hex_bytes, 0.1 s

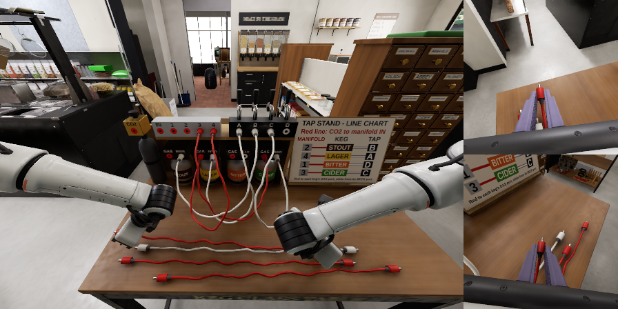R 277 474 241, 61 72 33, 47 0 -88, 16. L -336 472 255, -68 72 12, 16 -2 99, 16. Base. Head 0 35. Camera 534, 0 57 82, 100 0 0

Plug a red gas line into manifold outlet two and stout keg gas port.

80E84F6E88247F27F7FFE8907DE7037657DE87CFFF800800800800800
